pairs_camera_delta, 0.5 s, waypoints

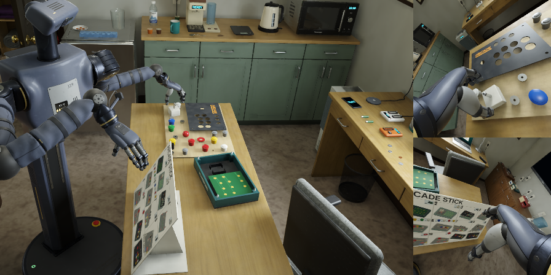R -253 68 1272, -6 83 55, 92 26 -29, 96, tips 15 -12 123, 21 106 124, 4 106 125, -13 107 122, -28 104 102. L -178 -200 2162, -7 83 56, -92 17 -36, 76, tips 15 -2 125, 21 -93 125, 4 -93 125, -13 -93 121, -27 -93 108. Base. Camera 1130, 7 -83 -55

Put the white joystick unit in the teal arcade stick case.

R: position x=+0 y=+0 z=+0 thumb thumb_x=+0 thumb_y=+0 thumb_z=+0 | L: position x=-5 y=+40 z=+28 rotation rx=+0.0 ry=-0.4 rz=-0.3 grip=+1 thumb thumb_x=+0 thumb_y=+0 thumb_z=+0 index index_x=+0 index_y=+0 index_z=+0 middle middle_x=+0 middle_y=+0 middle_z=+0 ring ring_x=+0 ring_y=+0 ring_z=+0 little little_x=+0 little_y=-1 little_z=+0
